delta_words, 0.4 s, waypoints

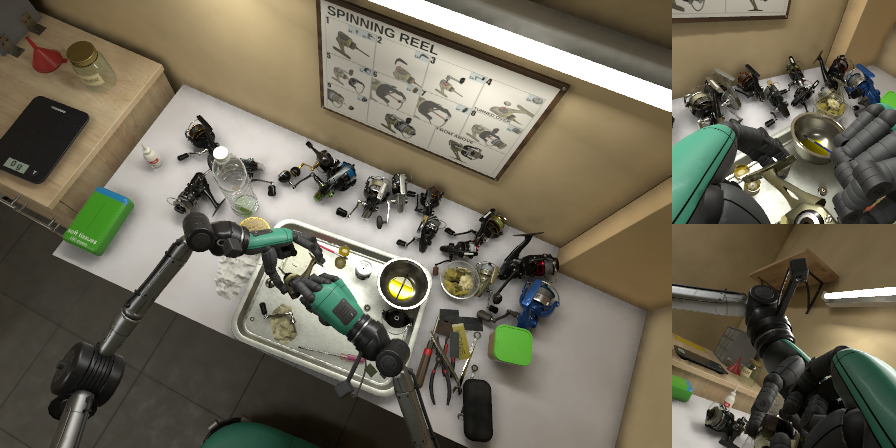R -73 851 187, -65 61 44, -40 -78 49, 7, tips 17 31 106, 18 63 108, 7 43 73, -10 41 62, -21 39 58. L -70 866 229, 48 69 -55, -72 -5 -69, 81, tips 14 -1 124, 24 -96 125, 6 -98 125, -10 -43 56, -22 -42 51. Base. Camera 1039, 0 93 36, 100 0 0

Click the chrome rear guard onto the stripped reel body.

R right 6 up 5 near 4 open 1i500500500m499500501r500500503l500500501 L right 0 close 15t504463497i499522501m499518499r500500500l500500500
